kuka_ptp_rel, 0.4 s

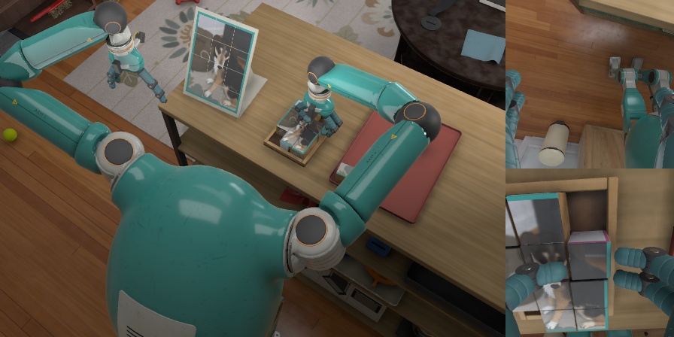R joints 124 51 -96 97 -78 74 -10, 516 -82 50, 0 -1 -100, -18 -98 1, 42, tips 0 -30 130, 12 29 131, -12 29 131. L joints 122 117 -63 131 -55 105 -42, 306 346 244, 0 0 -100, 0 -100 0, 126, tips 0 75 145, 12 -74 147, -12 -74 147. Torso joints 386. Base. Camera -295 -320 1191, 45 26 -85, 43 -90 -5

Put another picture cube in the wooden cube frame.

R: PTP_REL {A1 -0.44, A2 5.93, A3 -0.03, A4 0.07, A5 0.68, A6 1.16, A7 -6.98}
L: PTP_REL {A1 -0.33, A2 -0.01, A3 -0.34, A4 0.21, A5 -0.26, A6 -0.41, A7 -0.05}
SET_torso({t1 2.0})
